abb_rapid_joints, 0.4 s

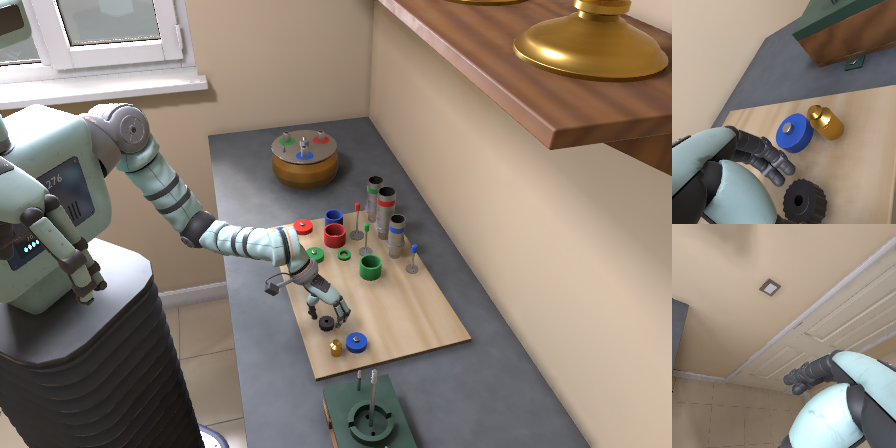R joints 124 67 -70 69 135 -121 73, 496 -263 632, 0 0 -100, 100 0 0, 81, tips 13 -10 103, 18 89 104, 3 90 105. L joints 17 14 -5 100 32 -93 47, 499 250 42, 0 0 -100, -99 -13 0, 43, tips 12 -11 105, 20 -67 105, 6 -67 105. Torso joints 352. Base. Camera 841 -446 920, -33 71 -62, 91 42 0
T_ROB_R: MoveAbsJ [124.0,67.0,-70.5,69.4,135.1,-121.1,72.7], vmax, fine, tool0;
T_ROB_R: g_MoveTo 80.6;
T_ROB_R: Set_thumb [12.6,-10.3,103.3];
T_ROB_R: Set_index [17.8,89.0,104.3];
T_ROB_R: Set_middle [3.4,89.6,105.3];
T_ROB_L: MoveAbsJ [16.6,13.7,-4.8,100.0,31.7,-92.5,46.5], vmax, fine, tool0;
T_ROB_L: g_MoveTo 43.2;
T_ROB_L: Set_thumb [12.5,-11.4,104.6];
T_ROB_L: Set_index [20.3,-67.0,105.3];
T_ROB_L: Set_middle [5.5,-67.3,105.4];
Set_torso [352.4];
Set_base [0.0,0.0,0.0];

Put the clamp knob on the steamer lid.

T_ROB_L: MoveAbsJ [15.9,13.9,-5.7,98.3,30.2,-89.3,46.0], vmax, fine, tool0;
T_ROB_L: g_MoveTo 27.5;
T_ROB_L: Set_thumb [12.5,-18.6,104.6];
T_ROB_L: Set_index [20.3,-58.4,105.4];
T_ROB_L: Set_middle [5.5,-58.6,105.4];
Set_base [0.0,-0.1,0.0];
